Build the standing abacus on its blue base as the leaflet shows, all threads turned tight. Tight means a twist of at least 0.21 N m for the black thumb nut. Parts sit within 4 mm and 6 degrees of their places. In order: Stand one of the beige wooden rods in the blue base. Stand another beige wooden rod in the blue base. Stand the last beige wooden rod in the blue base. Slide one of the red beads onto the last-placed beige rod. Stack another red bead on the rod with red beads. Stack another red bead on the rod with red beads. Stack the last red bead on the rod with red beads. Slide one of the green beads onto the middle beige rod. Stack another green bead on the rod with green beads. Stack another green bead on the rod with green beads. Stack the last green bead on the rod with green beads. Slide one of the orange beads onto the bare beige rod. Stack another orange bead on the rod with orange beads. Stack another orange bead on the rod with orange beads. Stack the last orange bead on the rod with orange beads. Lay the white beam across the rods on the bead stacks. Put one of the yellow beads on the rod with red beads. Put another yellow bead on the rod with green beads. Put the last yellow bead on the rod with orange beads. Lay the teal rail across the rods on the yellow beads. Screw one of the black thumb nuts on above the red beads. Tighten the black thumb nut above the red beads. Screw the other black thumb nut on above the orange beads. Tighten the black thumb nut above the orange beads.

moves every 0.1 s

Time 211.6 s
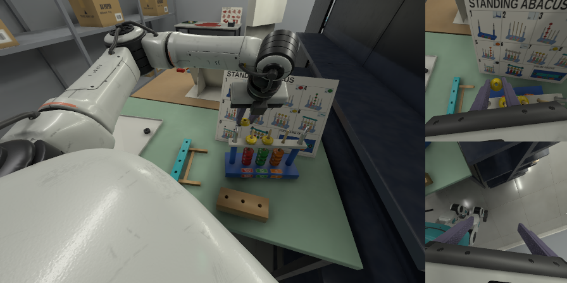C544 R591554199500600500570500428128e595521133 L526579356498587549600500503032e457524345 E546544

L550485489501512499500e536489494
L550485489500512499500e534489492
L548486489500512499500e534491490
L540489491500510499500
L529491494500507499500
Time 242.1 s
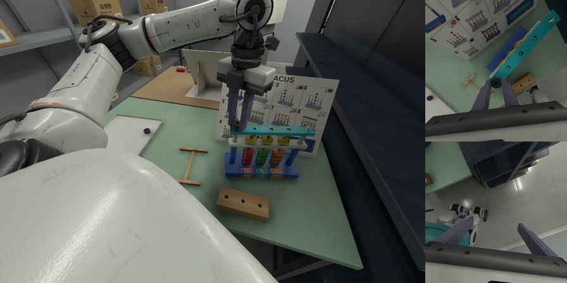C544 R591554199500600500570500428128e595522133 L517573341500600500574500432029e444523344 E546544

L500500500500558500500
L501500500500558500500
L501500500500558500500
L501500500500558500500e499500500
L501500499500558500500
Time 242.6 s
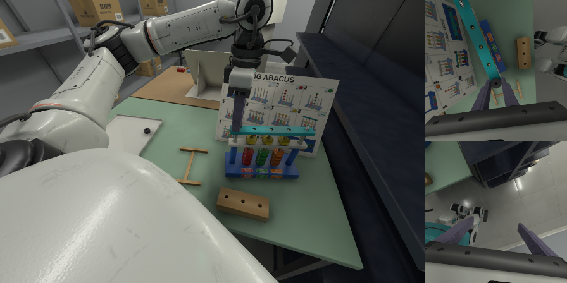C544 R591554199500600500570500428128e595522133 L517573341500600500462500407029e445525344 E546544

L501500499500558500500
L501500499500559500500
L501500499500559500500
L500500499500558500500
L500500499500558500500e500500500
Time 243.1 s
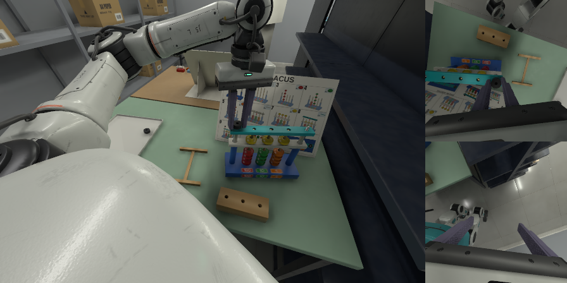C544 R591554199500600500570500428128e595521132 L517573341500600500400500492029e445527345 E546544

L500500499500558500500
L500500499500558500500
L500500499500558500500
L500500499500559500500
L500500499500555500510
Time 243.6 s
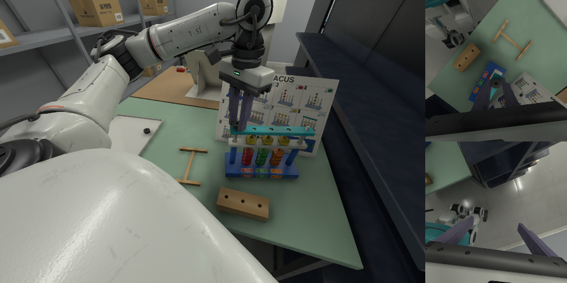C544 R591554199500600500570500428128e595522132 L517573341500600500439500580029e446529345 E546544

L499500499500534500508
hold
hold
hold
hold
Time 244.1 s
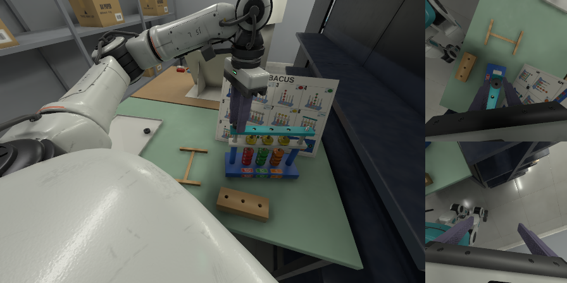C544 R591554199500600500570500428128e595522133 L517573341500600500466500594037e446529345 E546544

L501500500500496500500e500497500
L500500500500476500500e498494499
L500500500500453500500
L500500500500443500500
L500500500500442500500
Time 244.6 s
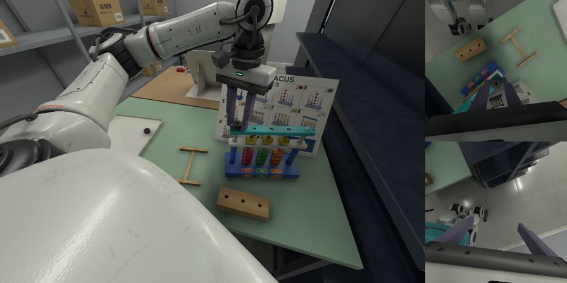C544 R591554199500600500570500428128e595521133 L517573341500600500413500550037e445528345 E546544

L500500500500442500500
L500500500500442500500
L500500500500442500500e498494499
L500500500500442500500
L500500500500442499500
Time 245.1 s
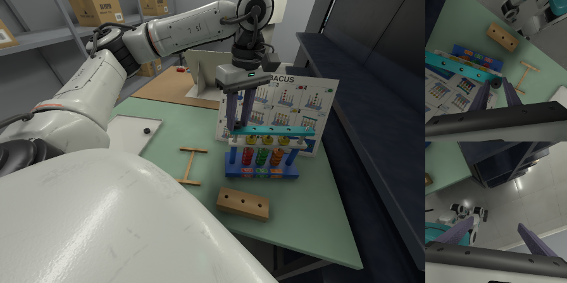C544 R591554199500600500570500428128e595521133 L517573341499600500416499445037e445526345 E546544

L500500500500442499500
L500500500500442500500
L500500500500442500500e499494499
L500500500500442500500
L500499500500442500500
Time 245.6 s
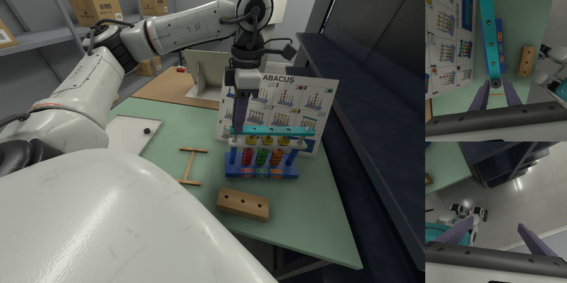C544 R591554199500600500570500428128e595522133 L517574341500600500501500400037e444524344 E546544

L500500500500442500500
L500500500500442500500
L500500500500442500500e498495499
L500500500500442500500
L500500500500442500500
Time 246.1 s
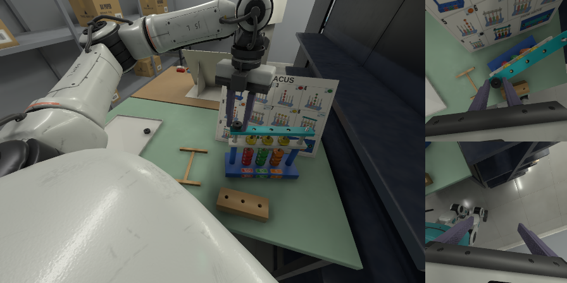C544 R591555199500600500570500428128e595522133 L517574341500600499594500466037e444523344 E546544

L500500500500443500500
L500500500500443500500e499493498
L500500500500442500500
L500500500500442500500
L500500500500446501463
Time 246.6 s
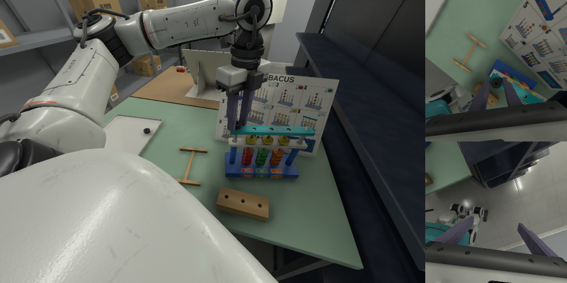C544 R591554199500600500570500428128e595521133 L517574341500600499574500568037e443520343 E546544

L500500500500466501500
L500500500500488500500
hold
hold
hold
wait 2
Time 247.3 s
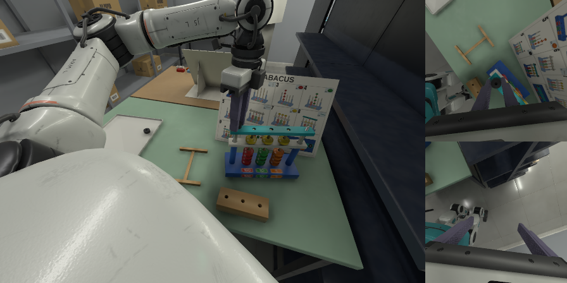C544 R591554199500600500570500428128e595521133 L517573341500600500558501581028e443520343 E546544

L500500500500525500500
L500500500500549500500
L500500500500557500500
L500500500500558500500e498500500
L500500500500559500500
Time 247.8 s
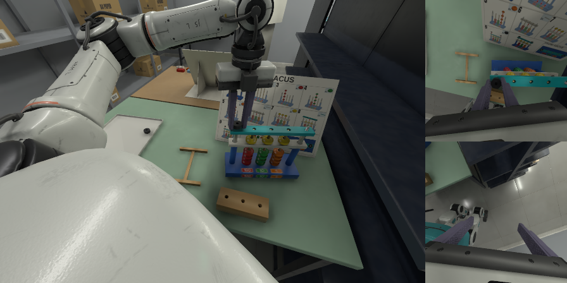C544 R591554199500600500570500428128e595521133 L517574341500600500599501514028e444521344 E546544

L500500500500558500500
L500500500500558500500
L500500500500558500500
L500500500500558500500
L500500500500558500500
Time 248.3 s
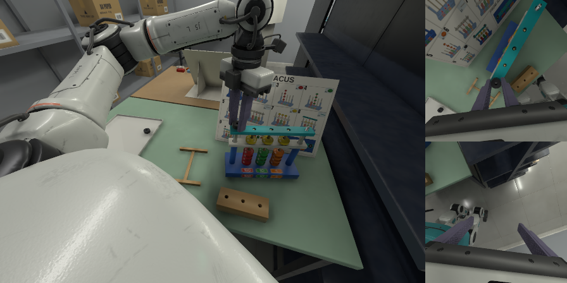C544 R591554199500600500570500428128e595522133 L517574341500600500557500418028e444524344 E546544

L500500500499558500500e500500500
L500500500499558500500
L500500499500558500500
L500500499500558500500
L500500499499558500500
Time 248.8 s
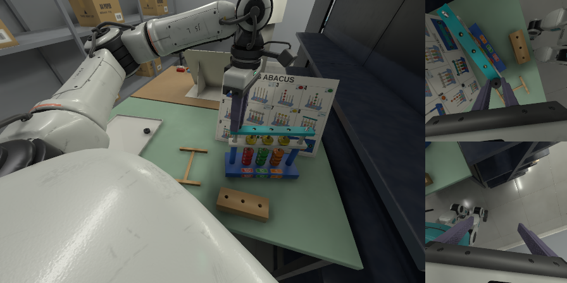C544 R591554199500600500570500428128e595522132 L517574341500600500443500418028e445525344 E546544

L500500499499558500500
L500500499500559500500e501500500
L500500499500559500500
L500500499500558500500
L500500499500558500500
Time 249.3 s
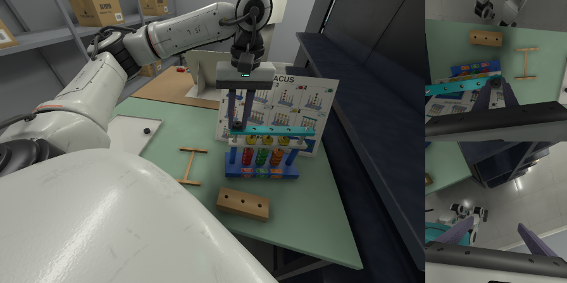C544 R591554199500600500570500428128e595522132 L517574341500600500401500515028e445527345 E546544

L500500499500558500500
L500500499500558500500
L500500499500558500500e501500500
L500500499500554500510
L500500499500534500509
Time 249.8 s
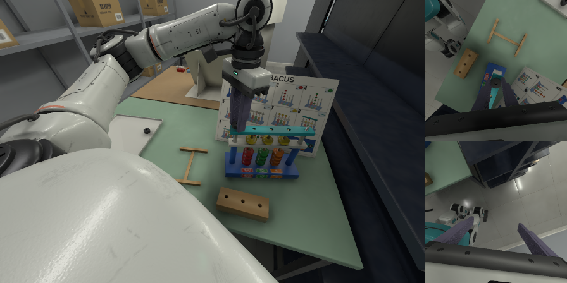C544 R591554199500600500570500428128e595522133 L517574341500600500462500592028e445529345 E546544

hold
hold
L500500500500496500500
L500500500500476500500
L500500500500453500500
